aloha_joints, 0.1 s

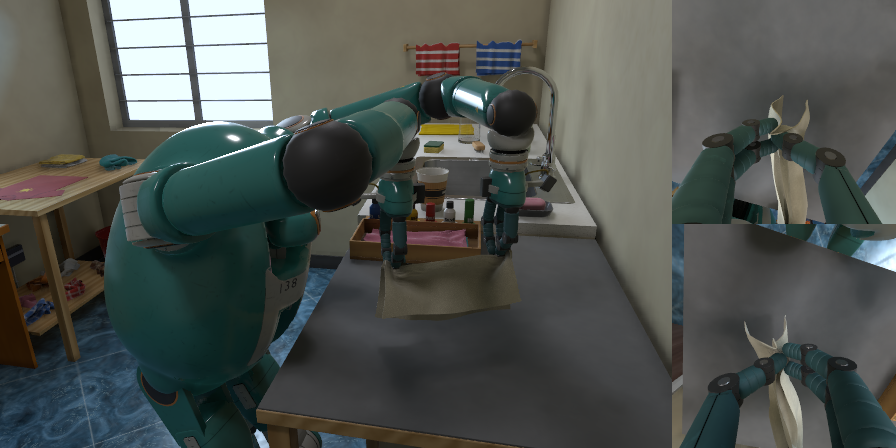R joints 118 47 -74 117 109 -87 -19, 344 -20 152, -1 0 -100, -43 90 0, 0, tips 0 -6 143, 12 6 145, -12 7 145. L joints 117 46 -82 85 -73 90 -1, 510 61 156, 0 1 -100, 42 -91 -1, 0, tips 0 -5 142, 12 -15 146, -12 -12 143. Torso joints 452. Base. Camera 555 -816 524, -35 87 -35, 93 36 -4
[2.049, 0.796, -1.434, 1.482, -1.274, 1.570, -0.017, 0.00, 0.000, -0.005, 0.142, 0.012, -0.015, 0.146, -0.012, -0.012, 0.143, 2.057, 0.814, -1.297, 2.046, 1.903, -1.525, -0.332, 0.00, 0.000, -0.006, 0.143, 0.012, 0.006, 0.145, -0.012, 0.007, 0.145, 0.452, 0.000, 0.000, 0.000]

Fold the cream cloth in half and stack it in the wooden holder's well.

[2.046, 0.803, -1.425, 1.511, -1.278, 1.570, -0.063, 0.00, 0.000, -0.018, 0.134, 0.012, 0.003, 0.139, -0.012, -0.009, 0.142, 2.076, 0.784, -1.301, 2.057, 1.910, -1.511, -0.219, 0.00, 0.000, 0.009, 0.135, 0.012, -0.006, 0.139, -0.012, -0.005, 0.139, 0.452, 0.000, 0.000, 0.000]
